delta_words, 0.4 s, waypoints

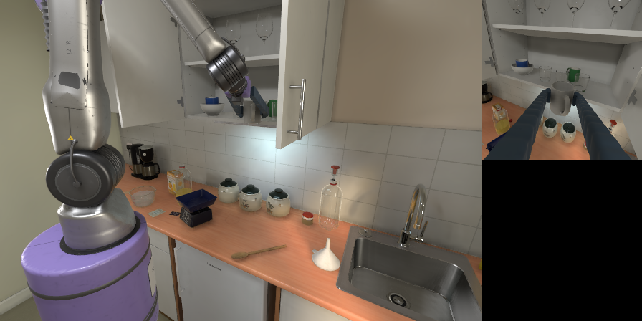R 51 90 1009, 21 34 92, 98 0 -22, 78. Camera 1652, 0 30 95, 100 0 0

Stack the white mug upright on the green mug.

R right 43 up 96 away 108 tipaway 1 cw 13 close 11
